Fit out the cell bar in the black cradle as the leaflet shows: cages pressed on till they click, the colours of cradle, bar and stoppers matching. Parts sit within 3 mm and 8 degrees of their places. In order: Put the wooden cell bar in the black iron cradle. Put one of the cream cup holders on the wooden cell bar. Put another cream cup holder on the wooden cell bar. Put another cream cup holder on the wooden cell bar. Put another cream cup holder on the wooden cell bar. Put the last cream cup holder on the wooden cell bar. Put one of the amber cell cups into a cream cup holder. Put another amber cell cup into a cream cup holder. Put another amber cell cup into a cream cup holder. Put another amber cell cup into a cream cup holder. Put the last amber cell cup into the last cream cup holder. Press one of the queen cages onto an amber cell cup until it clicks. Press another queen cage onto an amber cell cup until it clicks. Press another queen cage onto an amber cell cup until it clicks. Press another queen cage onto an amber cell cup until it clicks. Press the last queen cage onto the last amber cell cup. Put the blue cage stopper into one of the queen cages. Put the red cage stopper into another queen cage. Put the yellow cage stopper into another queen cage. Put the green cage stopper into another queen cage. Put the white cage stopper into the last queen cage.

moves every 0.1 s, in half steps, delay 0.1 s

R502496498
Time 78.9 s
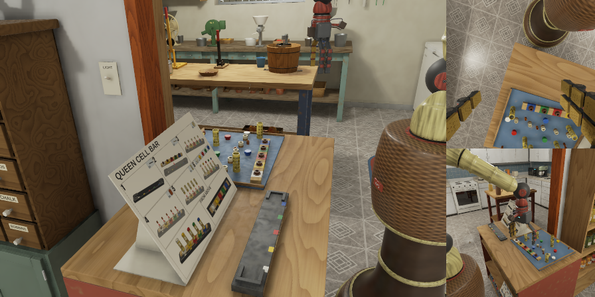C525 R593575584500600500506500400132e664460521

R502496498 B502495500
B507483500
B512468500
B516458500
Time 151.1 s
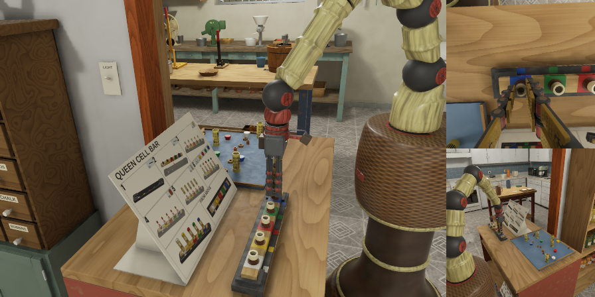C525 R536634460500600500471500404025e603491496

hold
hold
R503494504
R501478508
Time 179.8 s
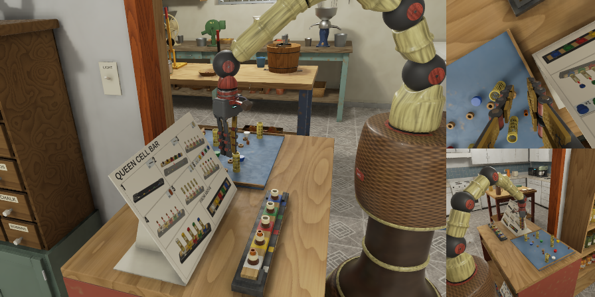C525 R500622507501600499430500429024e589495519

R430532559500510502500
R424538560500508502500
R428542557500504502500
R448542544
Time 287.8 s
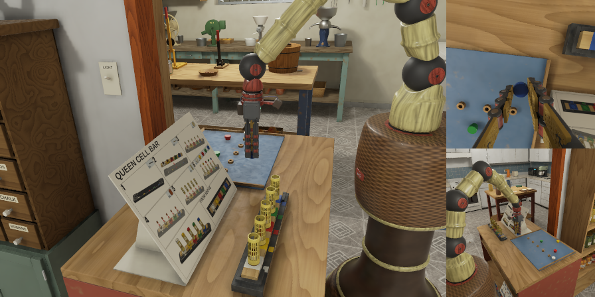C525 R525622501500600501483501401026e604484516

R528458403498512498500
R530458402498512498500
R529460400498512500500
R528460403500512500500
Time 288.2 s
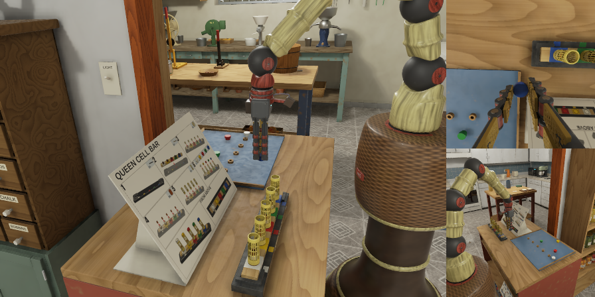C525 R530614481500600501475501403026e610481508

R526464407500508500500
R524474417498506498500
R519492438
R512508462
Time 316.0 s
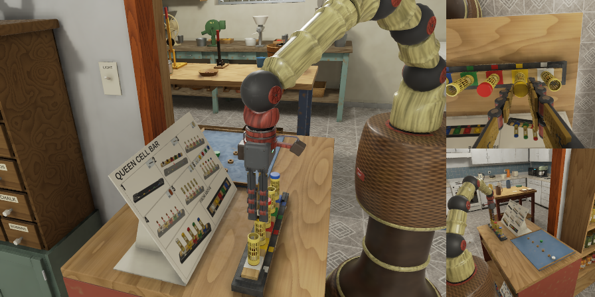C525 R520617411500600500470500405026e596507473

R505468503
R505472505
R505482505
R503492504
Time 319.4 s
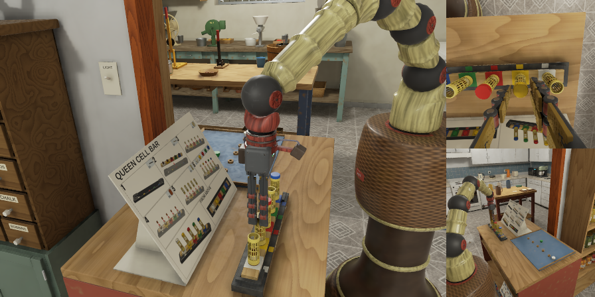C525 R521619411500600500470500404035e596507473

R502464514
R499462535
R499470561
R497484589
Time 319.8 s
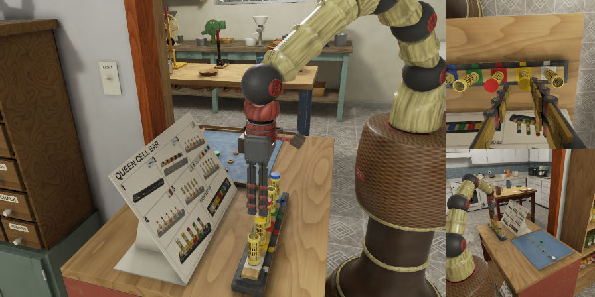C525 R520613417500600500470500404035e598502477

R497492604500500500505
R497500614
R497502614
R497502614
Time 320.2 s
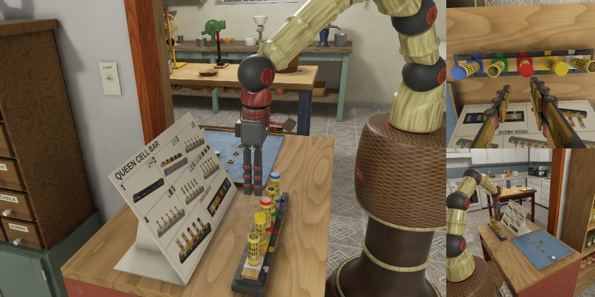C525 R519613441500600499470499404037e599494488

R497502614
R495500614
R495502616
R493502614502500500500
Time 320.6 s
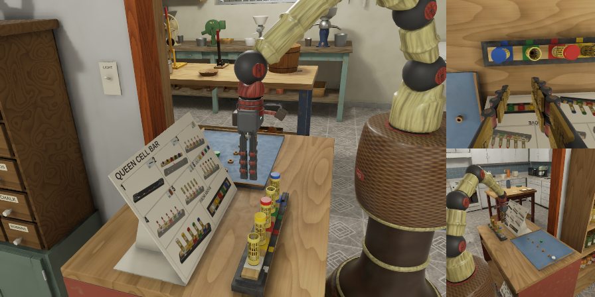C525 R518614464500600499470499404040e600489499

R493504614
R487506613
R485506614
R483508614
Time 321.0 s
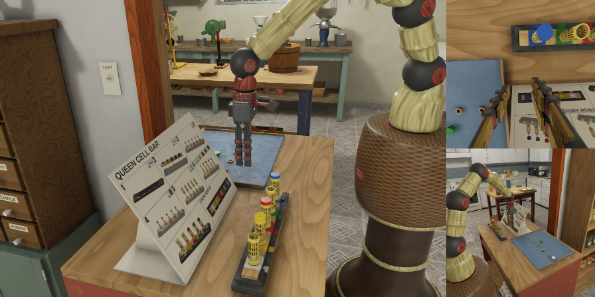C525 R515616483500600499470499404040e599488509

R481510612
R476514611
R472516607
R470518606
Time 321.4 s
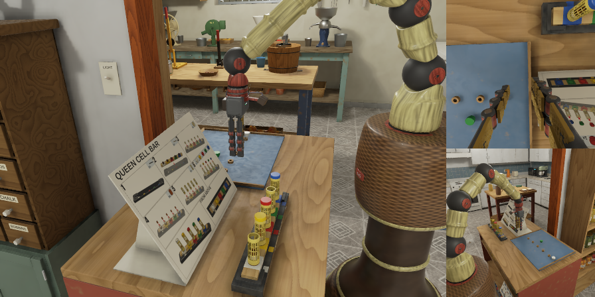C525 R509620508500600499470499404040e595489519

R467518602
R463518601
R461520601
R457522602
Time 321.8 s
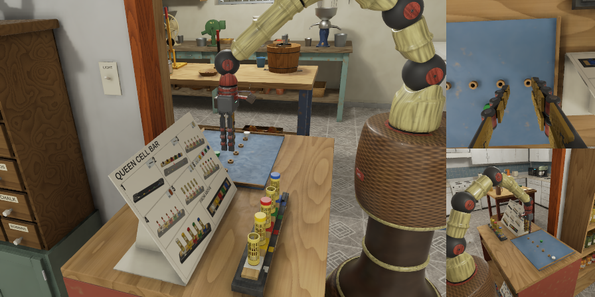C525 R502623525500600499470499405040e589494528

R457524602
R458526595
R464530584
R475534562
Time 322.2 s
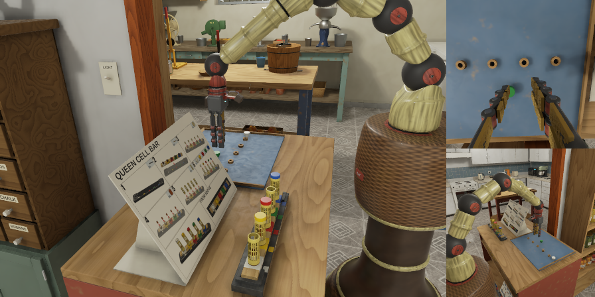C525 R493630544501600499470499404040e582503538

R486534539
R494526515
R499518504
hold
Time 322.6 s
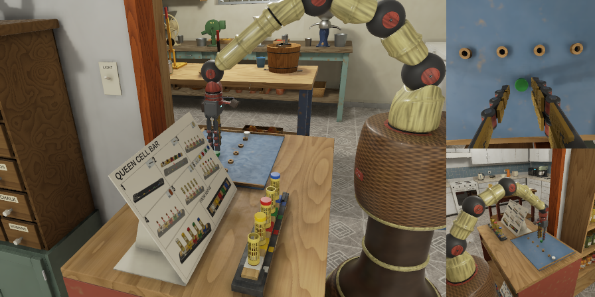C525 R491636550500600499470500404040e578508540

hold
hold
R504498499
hold
hold
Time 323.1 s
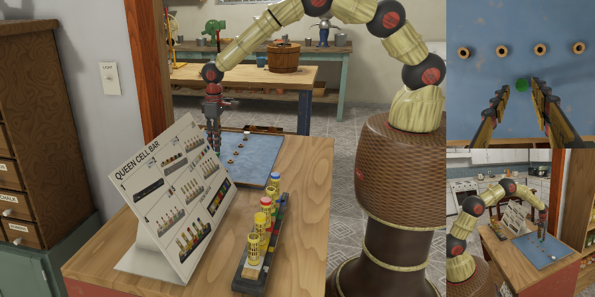C525 R491636550500600500470500405040e578508540

hold
R501498496
hold
hold
R502496500
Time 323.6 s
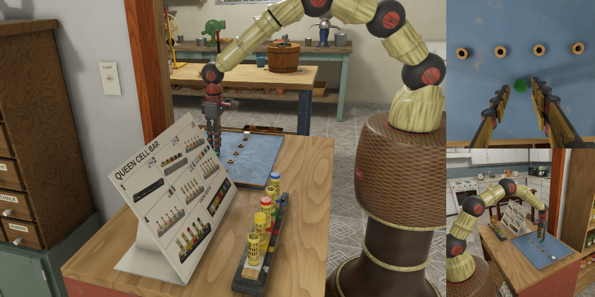C525 R491636549500600500470500405040e578508540

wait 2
R502512500
R502524500500502500500
R502528500
R500518500500500500481
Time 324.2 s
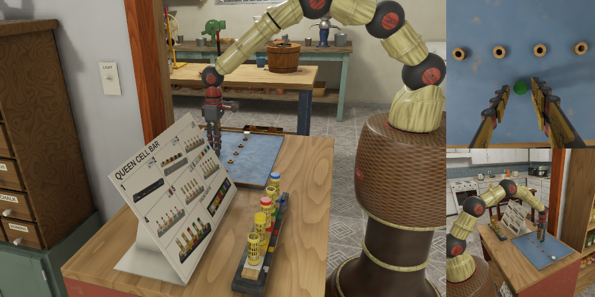C525 R491641549500600500469500405040e577511540

hold
R504500501
hold
hold
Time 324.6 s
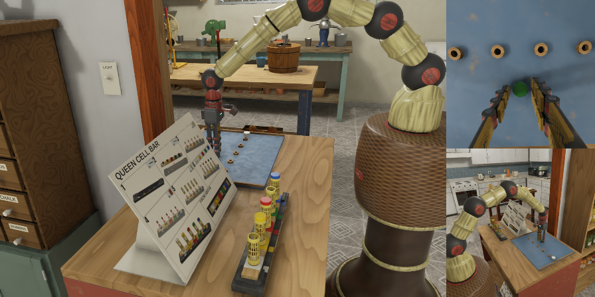C525 R491642549500600500470500405033e576511540

hold
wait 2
R502496500500500500491
hold
R502494498
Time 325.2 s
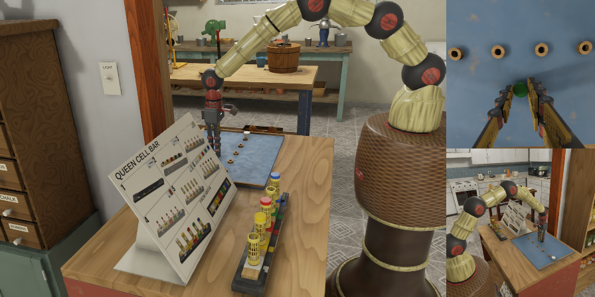C525 R491642549500600500470500405026e576511540

R503480495
R506466489
R514454470
R524454446
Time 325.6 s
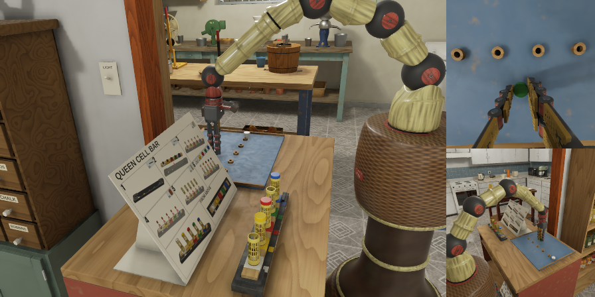C525 R492637547500600500470500405026e579508539

R532458420
R538462403
R540466393
R540466393
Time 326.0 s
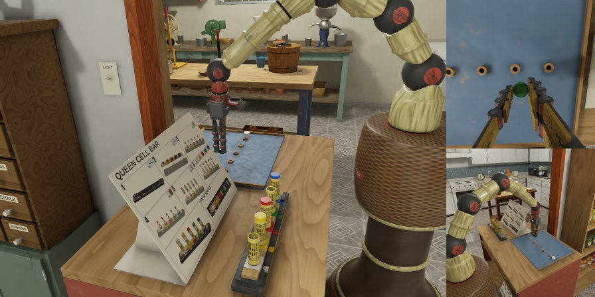C525 R498630529500600500470500405026e585499529

R543468394
R543466394
R543466394
R541466395
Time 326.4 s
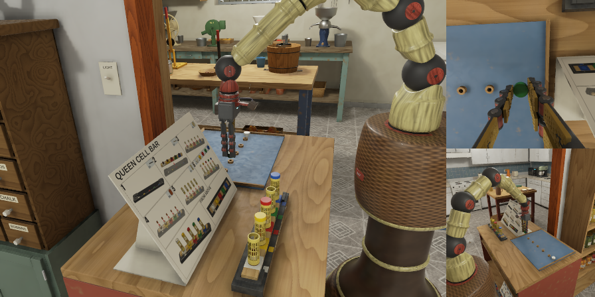C525 R507624507500600501470500405026e592493519

R541466395
R541466395
R543466396
R541466397
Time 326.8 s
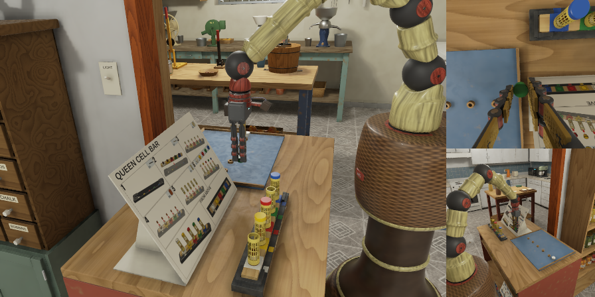C525 R515618486500600501470501405026e598488510

R541466397
R541468395
R543466394
R541468397
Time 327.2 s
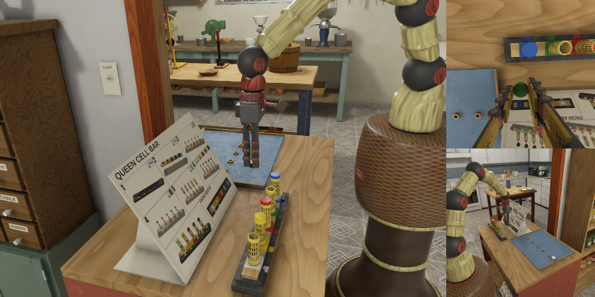C525 R524611462500600501470501405026e604486501

R540472401
R537480409
R528494431
R520508457
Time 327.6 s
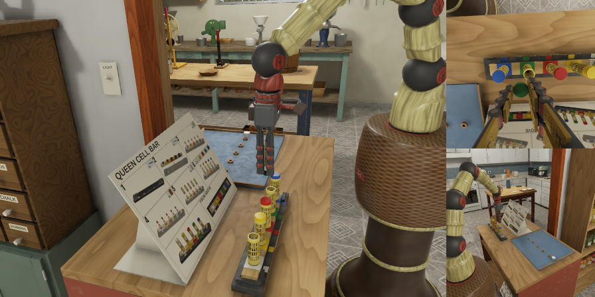C525 R530609445500600501470501405026e608486493

R509516482
R505516495
R502508502
hold
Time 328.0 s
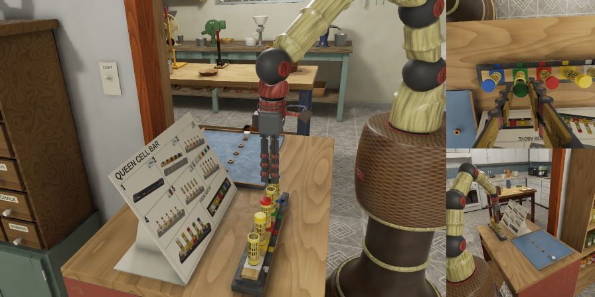C525 R531612443501600500470500405026e607487492

R502496502
hold
hold
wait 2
R501496506
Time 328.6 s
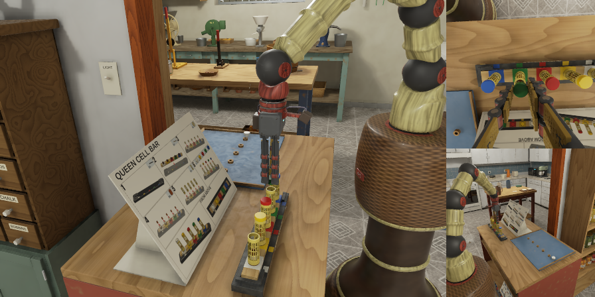C525 R531612443500600500470500405026e607487492

hold
hold
hold
R502506502
R502514502
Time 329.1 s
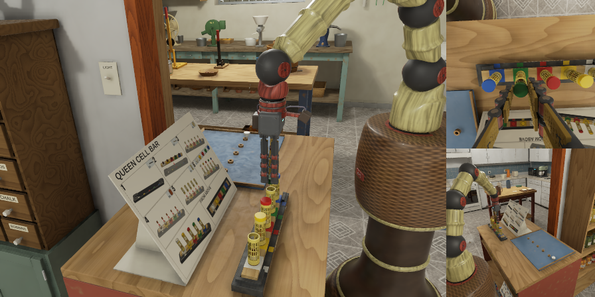C525 R531612443500600500470500405026e607487492

R502518502
R502516502
R504512501
R505510503
